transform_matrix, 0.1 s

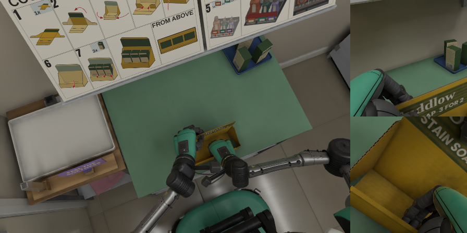R 402 -28 20, -5 -1 -100, 100 -5 -5, 10, tips 16 33 123, 21 58 125, 4 58 125, -13 57 121, -28 57 109. L 470 10 163, 10 -54 -84, -97 13 -20, 0, tips 16 -41 124, 21 -52 125, 5 -51 124, -12 -49 121, -28 -50 109. Base. Camera 327 168 1134, 24 -11 -97, -42 -91 0
right matrix: 0.048 0.997 -0.053 0.402 0.999 -0.049 -0.005 -0.028 -0.008 -0.052 -0.999 0.020; gripper: 0.010; thumb: 0.016 0.033 0.123; index: 0.021 0.058 0.125; middle: 0.004 0.058 0.125; ring: -0.013 0.057 0.121; little: -0.028 0.057 0.109
left matrix: -0.212 -0.972 0.101 0.470 -0.834 0.126 -0.537 0.010 0.509 -0.198 -0.838 0.163; gripper: 0.000; thumb: 0.016 -0.041 0.124; index: 0.021 -0.052 0.125; middle: 0.005 -0.051 0.124; ring: -0.012 -0.049 0.121; little: -0.028 -0.050 0.109
base: 0.000 0.000 0.000

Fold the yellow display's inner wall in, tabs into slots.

right matrix: 0.050 0.998 0.046 0.401 0.999 -0.049 -0.011 -0.028 -0.008 0.046 -0.999 0.019; gripper: 0.000; thumb: 0.020 0.068 0.106; index: 0.020 0.037 0.116; middle: 0.005 0.047 0.120; ring: -0.012 0.053 0.119; little: -0.027 0.056 0.109
left matrix: -0.205 -0.974 0.091 0.470 -0.838 0.127 -0.530 0.010 0.505 -0.185 -0.843 0.154; thumb: 0.015 -0.073 0.107; index: 0.018 -0.024 0.109; middle: 0.005 -0.046 0.122; ring: -0.011 -0.044 0.119
